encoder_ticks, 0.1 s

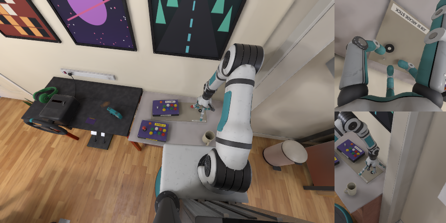R joints 6 56 102 1 23 -72, 561 -53 65, -1 0 -100, 42 91 0, 40, tips 0 -31 135, 112 -36 130, 16 22 131, -15 21 132, -111 -36 131. Torso joints 696. Camera 9 190 971, 48 3 -87, 6 -100 0
2119,2682,3207,2054,2306,1232,40,0,-31,135,112,-36,130,16,22,131,-15,21,132,-111,-36,131,696

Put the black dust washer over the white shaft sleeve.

2121,2711,3190,2048,2290,1235,40,0,-29,133,113,-37,128,16,22,133,-16,22,133,-112,-37,130,696
